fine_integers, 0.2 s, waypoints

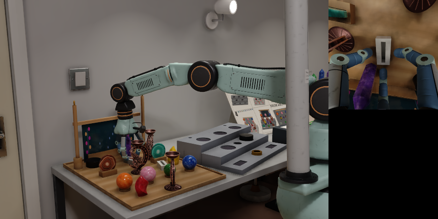R 627 304 40, -1 -5 -100, 27 96 -5, 48, tips 0 -32 147, 27 16 146, -28 16 147. Base. Camera -583 952 469, 81 -55 -18, -56 -83 -2
62722,30429,3956,-4263,-31037,833,4794,0,-3203,14681,2727,1610,14624,-2785,1619,14689,0,0,0

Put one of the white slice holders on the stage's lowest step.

62780,30396,2924,-4257,-31062,830,4795,0,-3239,14659,2722,1630,14637,-2826,1588,14666,-2,-1,0
